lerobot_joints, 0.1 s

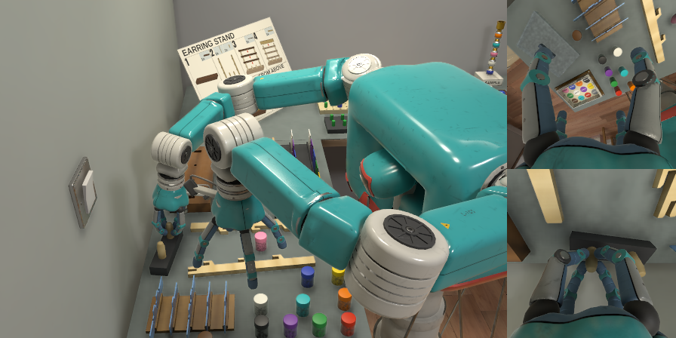R joints 69 44 -63 84 71 -87 22, 551 -219 52, 13 -3 -99, 86 50 10, 15, tips 0 -14 124, 15 0 123, 0 15 124, -15 0 124. L joints 97 46 -69 95 -77 97 -18, 456 120 238, 0 0 -100, 1 -100 0, 126, tips 0 73 123, 73 0 123, 0 -73 123, -73 0 123. Torso joints 403. Base. Camera 592 752 812, -21 -82 -54, -96 27 -3
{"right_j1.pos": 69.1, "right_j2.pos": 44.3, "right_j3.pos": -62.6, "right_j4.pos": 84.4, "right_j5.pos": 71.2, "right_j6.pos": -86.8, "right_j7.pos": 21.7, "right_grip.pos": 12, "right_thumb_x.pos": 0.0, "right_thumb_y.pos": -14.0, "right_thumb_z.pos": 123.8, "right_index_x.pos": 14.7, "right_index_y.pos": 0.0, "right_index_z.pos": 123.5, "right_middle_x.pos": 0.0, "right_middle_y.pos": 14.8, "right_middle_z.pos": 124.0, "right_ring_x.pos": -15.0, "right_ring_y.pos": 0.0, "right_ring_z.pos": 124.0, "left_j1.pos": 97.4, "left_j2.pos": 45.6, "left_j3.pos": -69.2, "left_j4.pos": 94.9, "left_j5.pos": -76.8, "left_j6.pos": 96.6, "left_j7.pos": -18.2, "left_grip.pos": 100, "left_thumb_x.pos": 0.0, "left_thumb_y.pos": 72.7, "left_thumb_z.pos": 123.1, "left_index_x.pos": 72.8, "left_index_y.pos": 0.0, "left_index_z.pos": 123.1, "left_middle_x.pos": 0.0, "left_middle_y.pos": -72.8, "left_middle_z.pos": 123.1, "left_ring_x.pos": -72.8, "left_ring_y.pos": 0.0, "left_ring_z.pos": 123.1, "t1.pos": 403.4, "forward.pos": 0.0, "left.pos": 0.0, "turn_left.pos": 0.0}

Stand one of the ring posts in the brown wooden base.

{"right_j1.pos": 69.3, "right_j2.pos": 44.4, "right_j3.pos": -62.5, "right_j4.pos": 84.6, "right_j5.pos": 71.4, "right_j6.pos": -87.1, "right_j7.pos": 21.8, "right_grip.pos": 0, "right_thumb_x.pos": 0.0, "right_thumb_y.pos": 1.0, "right_thumb_z.pos": 113.8, "right_index_x.pos": -11.1, "right_index_y.pos": 0.0, "right_index_z.pos": 107.4, "right_middle_x.pos": 0.0, "right_middle_y.pos": -11.5, "right_middle_z.pos": 107.0, "right_ring_x.pos": 10.8, "right_ring_y.pos": 0.0, "right_ring_z.pos": 107.4, "left_j1.pos": 97.4, "left_j2.pos": 45.6, "left_j3.pos": -69.2, "left_j4.pos": 94.9, "left_j5.pos": -76.8, "left_j6.pos": 96.6, "left_j7.pos": -18.2, "left_grip.pos": 100, "left_thumb_x.pos": 0.0, "left_thumb_y.pos": 72.7, "left_thumb_z.pos": 123.1, "left_index_x.pos": 72.8, "left_index_y.pos": 0.0, "left_index_z.pos": 123.1, "left_middle_x.pos": 0.0, "left_middle_y.pos": -72.8, "left_middle_z.pos": 123.1, "left_ring_x.pos": -72.8, "left_ring_y.pos": 0.0, "left_ring_z.pos": 123.1, "t1.pos": 403.4, "forward.pos": 0.0, "left.pos": 0.0, "turn_left.pos": 0.0}
